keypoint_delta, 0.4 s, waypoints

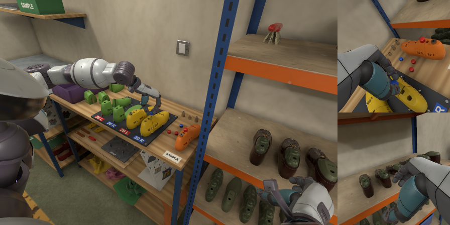R 324 431 273, 2 71 70, 97 -19 17, 80, tips 21 8 153, 30 108 155, 6 108 154. L -74 521 768, 0 100 0, -91 0 -42, 12, tips 21 -40 153, 30 -72 155, 6 -73 154. Base. Camera 1514, 2 57 82, 100 -4 0

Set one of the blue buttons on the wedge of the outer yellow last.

R501500500495502499503500501t500500500i500500500m500500500 L498509506510500506487500497t501488497i500507498m500504498 B500500500
